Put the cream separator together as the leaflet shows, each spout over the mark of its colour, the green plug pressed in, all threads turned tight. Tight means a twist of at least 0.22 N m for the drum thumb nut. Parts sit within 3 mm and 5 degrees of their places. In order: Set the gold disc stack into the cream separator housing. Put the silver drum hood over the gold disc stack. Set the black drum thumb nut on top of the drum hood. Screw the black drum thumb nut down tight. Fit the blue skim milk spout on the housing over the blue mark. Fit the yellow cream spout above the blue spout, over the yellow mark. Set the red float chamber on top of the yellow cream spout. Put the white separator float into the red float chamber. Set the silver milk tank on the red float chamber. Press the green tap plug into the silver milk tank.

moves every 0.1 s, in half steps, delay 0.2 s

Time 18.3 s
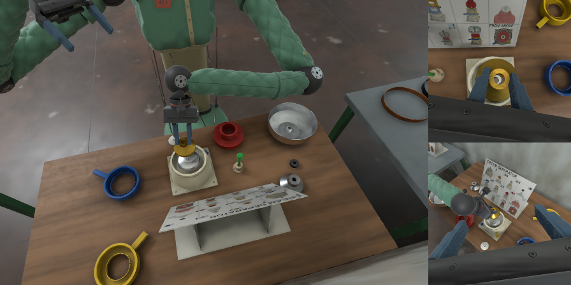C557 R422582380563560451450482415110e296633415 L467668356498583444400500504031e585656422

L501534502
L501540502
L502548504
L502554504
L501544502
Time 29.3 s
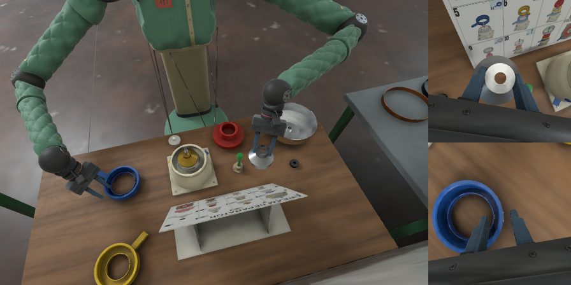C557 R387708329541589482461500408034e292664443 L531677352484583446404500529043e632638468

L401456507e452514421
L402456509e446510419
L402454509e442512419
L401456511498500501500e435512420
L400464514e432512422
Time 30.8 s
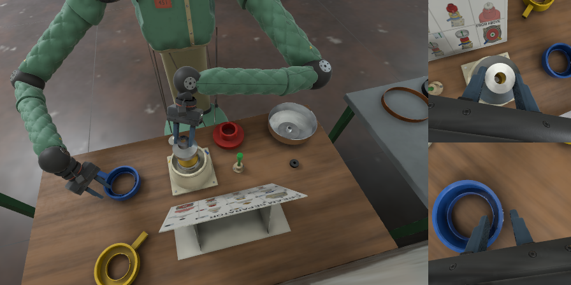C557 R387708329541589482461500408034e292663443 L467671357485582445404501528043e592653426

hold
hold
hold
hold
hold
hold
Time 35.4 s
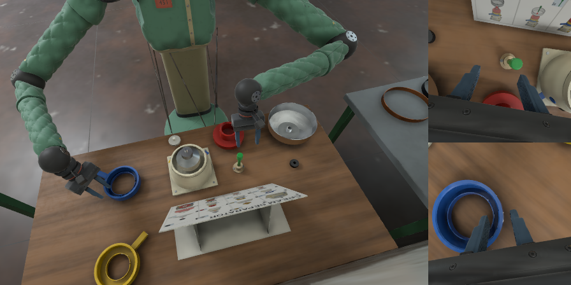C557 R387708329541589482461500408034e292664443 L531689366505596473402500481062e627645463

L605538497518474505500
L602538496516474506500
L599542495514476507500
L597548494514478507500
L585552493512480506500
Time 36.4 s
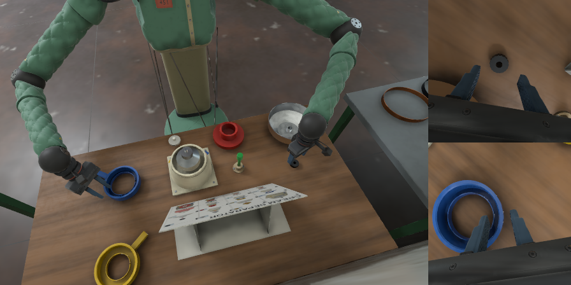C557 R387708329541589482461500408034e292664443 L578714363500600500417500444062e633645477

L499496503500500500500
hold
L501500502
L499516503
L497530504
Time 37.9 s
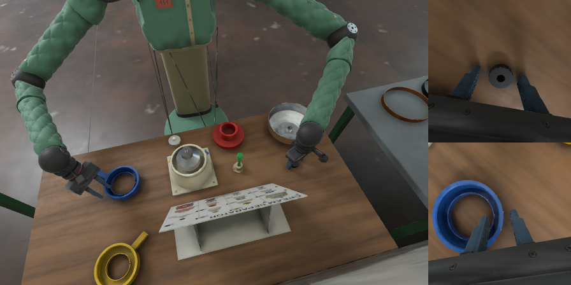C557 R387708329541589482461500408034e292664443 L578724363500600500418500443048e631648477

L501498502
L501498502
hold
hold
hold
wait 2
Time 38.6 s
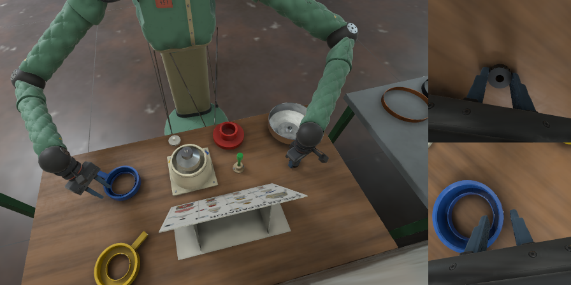C557 R387708329541589482461500408034e292664443 L578724364500600500418500443035e631648477

hold
L498498501
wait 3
L498482501e498492487
L494466501500498500500
L476454500500494500500
L456448501500492500500
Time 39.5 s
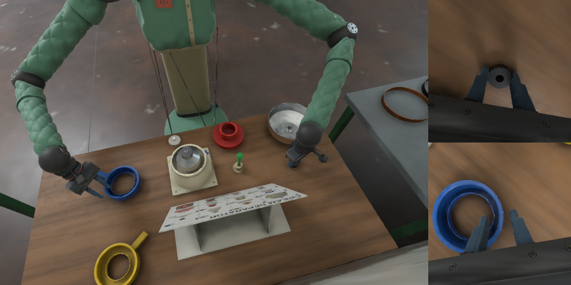C557 R387708329541589482461500408034e292664443 L578721363500600500418500443035e632646476

L438438500500490500500
L424434498500486500500
L415432498500484500500
L415434498501484502500
L412436497501484502500
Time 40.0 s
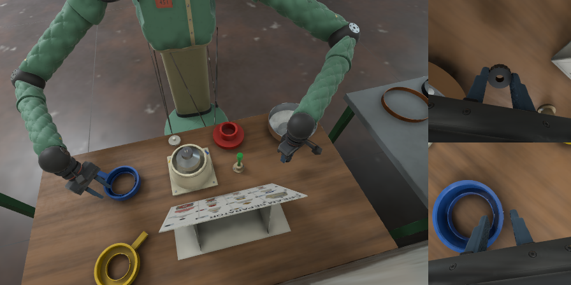C557 R387708329541589482461500408034e292664443 L562706363501600499424500435035e629646469

L411438498500482500500
L411444498500482500500
L406444498500482500500
L404448499500482500500
L406452498500480500500e449504429
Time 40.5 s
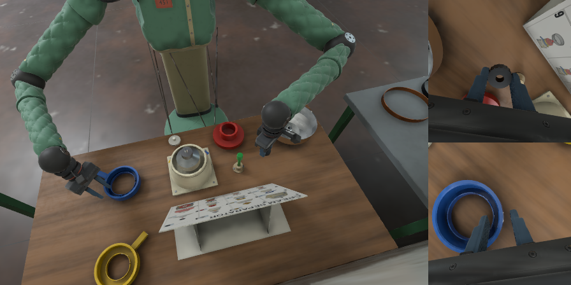C557 R387708329541589482461500408034e292664443 L538690361500600500436500423035e620649454

L404454499501480502500e455476424
L406458498501482502500e453470425
L402460498500482500500e450464422
L400464499500482500500e443468423
L400468499500482500500e444460425
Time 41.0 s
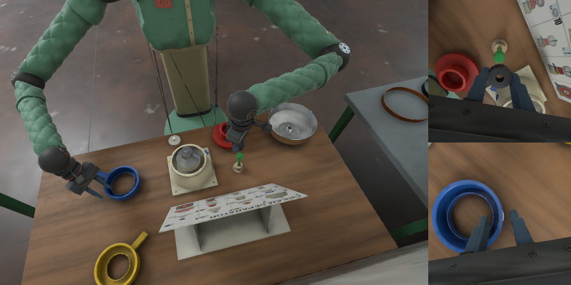C557 R387708329541589482461500408034e292663443 L511678360500600500451500413035e607643434

L397474498501484502500e434472427
L399480497499484503500e424498437
L397488498498484501500e422492438
L407498500500488500500e432472441
L420508500500490500500e438486454
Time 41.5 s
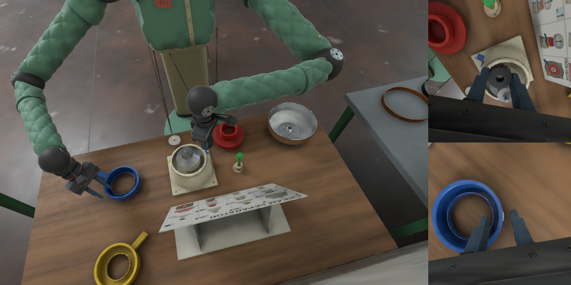C557 R387708329541589482461500408034e292663443 L482672359500600500466500406035e590637416

L450518502499492503500
L477522502
L496514502
L502504504500500500500
hold
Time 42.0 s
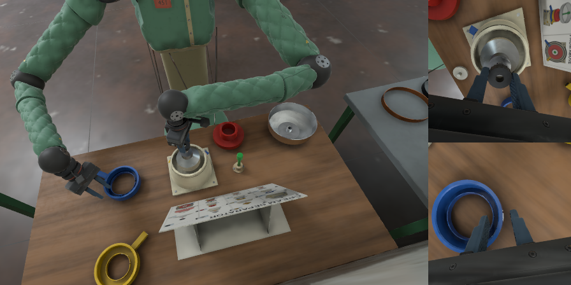C557 R387708329541589482461500408034e292663443 L467676358500600500472500404035e581636410

hold
L500502500
L500508500
L501514502
L502518504
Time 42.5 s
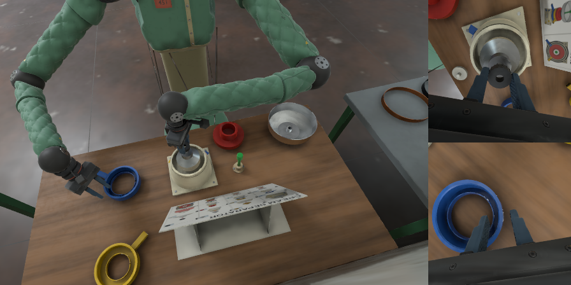C557 R387708329541589482461500408034e292663443 L467677358500600500472500404035e581637410

L502516504
L501514502
hold
hold
L499500503500546500500
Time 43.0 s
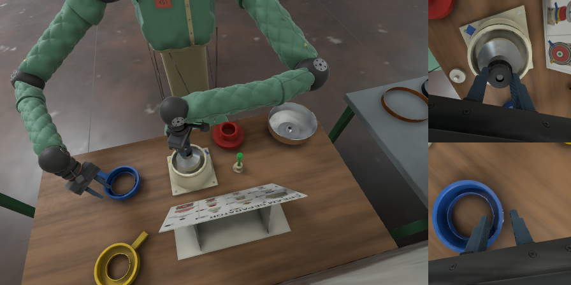C557 R387708329541589482461500408034e292663443 L467681358500600500472500404035e581639411

L499500503500592500500
L499500503500608500500
L501500502500608500500
L501500502500608500500
L499500503500612500500
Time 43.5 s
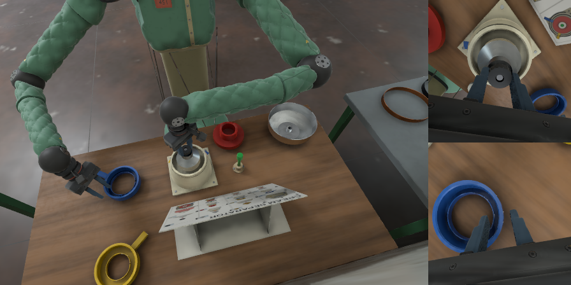C557 R387708329541589482461500408034e292663443 L467681358500600500420500440035e582633409

L499500503500610500500
L499500503500610500500
L499500503500612500500
L499500503500610500500e495472489
L499500503500612500500
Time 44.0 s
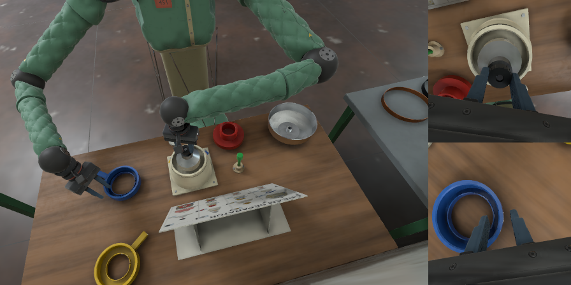C557 R387708329541589482461500408034e292663443 L467681358500600500407500538035e583626408

L499500503500608500500
L497500504500610500500
L497500504500610500500
L497500504500612500500
L497500504500612500500
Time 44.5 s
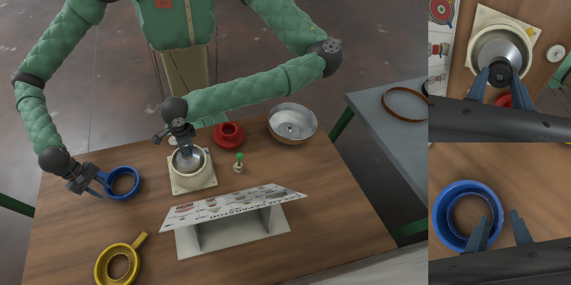C557 R387708329541589482461500408034e292664443 L468681358500600500485500599035e584619406

L497500504500610500500
L497500504500610500500
L497500504501612502500
L497500504501610502500
L498500505500612500500e489484492
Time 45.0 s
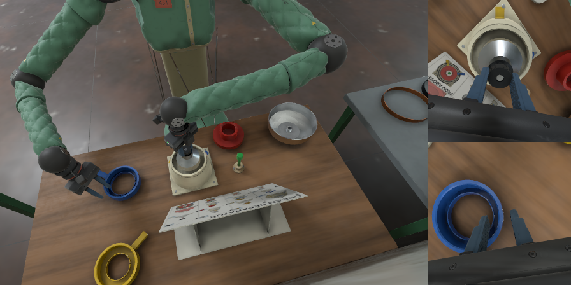C557 R387708329541589482461500408034e292664443 L467682358500600500578500563035e584614406

L498500505500610500500
L498500505502610499500
L498500505502610499500
L500500504500610500500
L500500504500602500500
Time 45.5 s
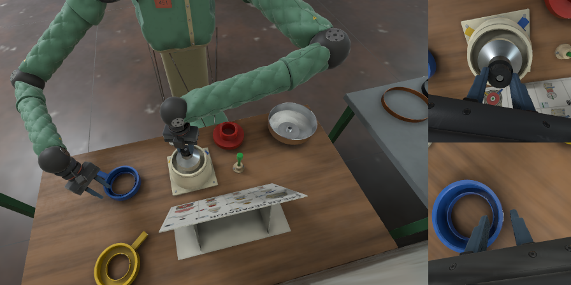C557 R387708329541589482461500408034e292663443 L467682358500600500593500464035e583609405

L500500504500568500500
L500500504500526500500
hold
hold
L500500504500500500510
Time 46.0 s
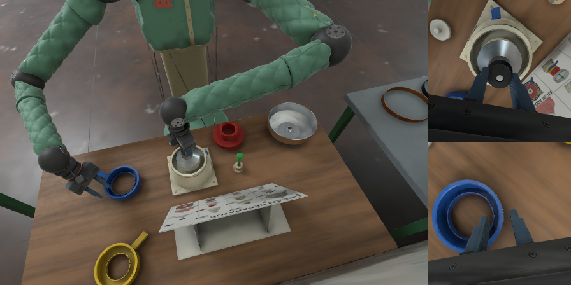C557 R387708329541589482461500408034e292663443 L467682358500600500556500417035e583607404

hold
hold
hold
L503498501500494500500
L503498501500454500500
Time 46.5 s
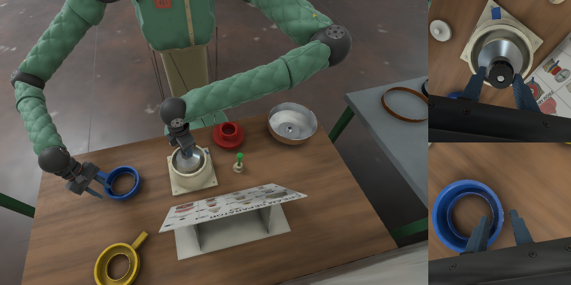C557 R387708329541589482461500408034e292663443 L467682358500600500556500417045e583607404

L501496502500412500500e492514497
L502496504500396500500
L502496504500392500500
L501498502500390500500
L501498502500390500500
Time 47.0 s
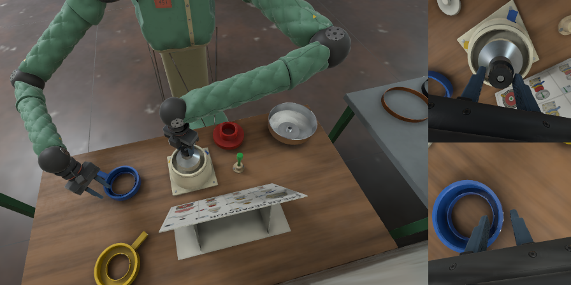C557 R387708329541589482461500408034e292663443 L467682358500600500594500467045e583610405

L502498504500392500500e493520499
L502496504498394501500
L501496502498392501500
L501498502500392500500
L501498502500392500500
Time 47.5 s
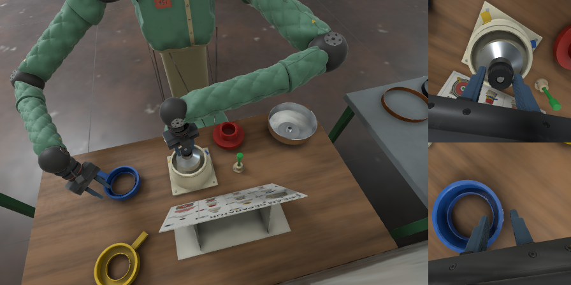C557 R387708329541589482461500408034e292663443 L467682358500600500576500565045e584615406

L501496502500392500500e493518499
L502498504500390500500
L501498502500392500500
L501498502500392500500
L503496501499392498500
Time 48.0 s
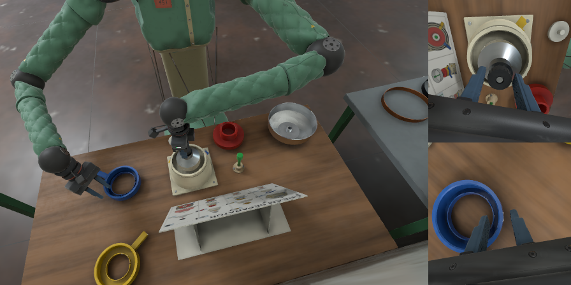C557 R387708329541589482461500408034e292663443 L467682358500600500482500598045e584620407

L502496504497388499500
L502498504498390501500
L503498501500392500500
L501498502500392500500
L501496502500390500500e489524501
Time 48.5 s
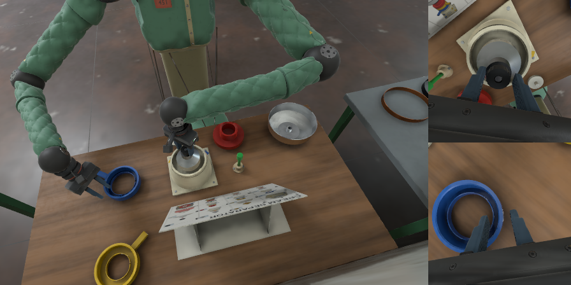C557 R387708329541589482461500408034e292663443 L467682358500600500406500535045e583627408

L501496502498390501500
L502498504500390500500
L502498504500392500500
L501498502499392498500
L501496502499394498500
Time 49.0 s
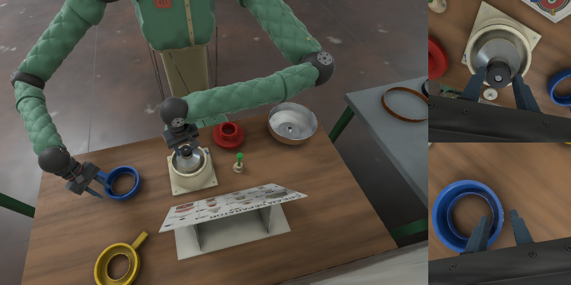C557 R387708329541589482461500408034e292663443 L467682358500600500422500437045e582634410

L502498504500406500500
L502498504500428500500
L501498502500460500500
hold
hold
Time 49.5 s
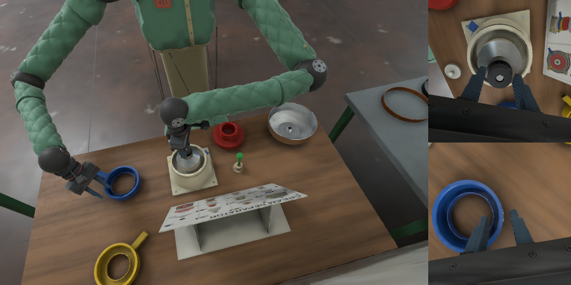C557 R387708329541589482461500408034e292663443 L467682358500600500494500400045e580641411

L502496504498500501460
L502496504498500501460
L501496502500500500460
L501498502
L501498502500500500490
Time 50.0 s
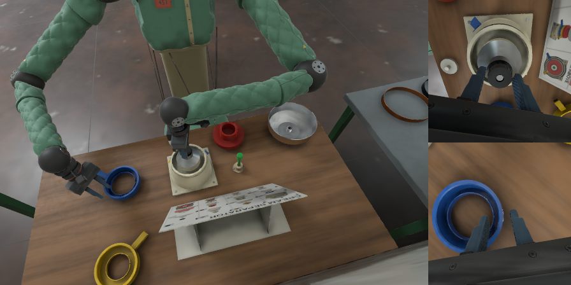C557 R387708329541589482461500408034e292663443 L467682358500600500496500400035e580641412

L501498502500500500490
L501498502500508500490
L501498502500546500500
L501498502500588500500e500468487
L501498502500606500500
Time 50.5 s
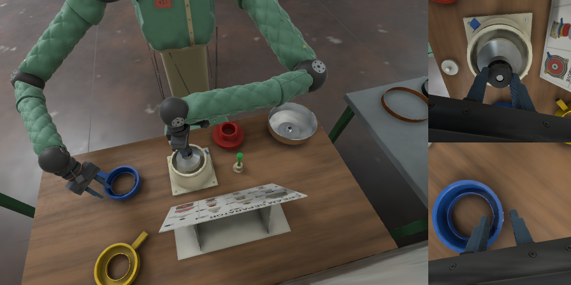C557 R387708329541589482461500408034e292663443 L467682358500600500482500402035e581640411

L501498502500610500500
L500498500500610500500
L500498500500610500500
L500498500500610500500
L500498500500608500500
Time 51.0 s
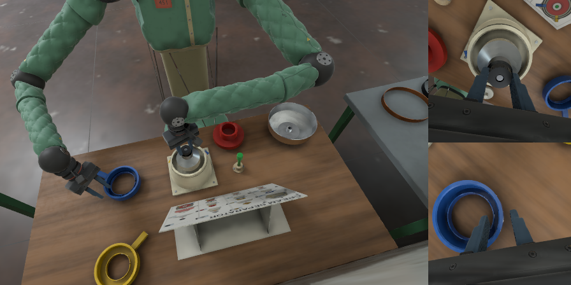C557 R387708329541589482461500408034e292664443 L467682358500600500406500465035e583631409

L499498498500610500500
L499498498500610500500
L497498499498612501500
L497498499498610501500
L497498499499610503500
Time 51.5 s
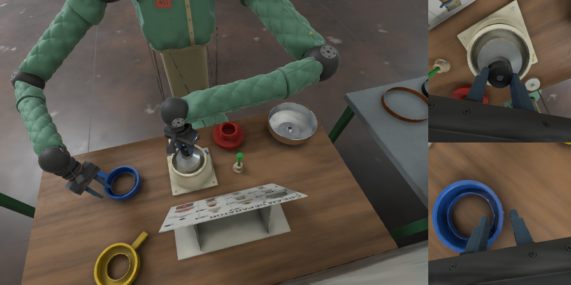C557 R387708329541589482461500408034e292664443 L467682358500600500422500562035e583624408

L496498500499610503500e494478492
L496498502499610503500
L496498502501612502500
L496498502501608502500
L496498502501610502500
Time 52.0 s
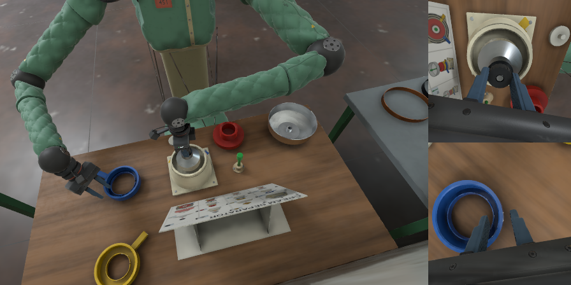C557 R387708329541589482461500408034e292663443 L468682358501600500513500599035e584617406

L496498502501612502500
L497498504501610502500
L497498504501610502500
L497498504503610501500
L497498504503610501500
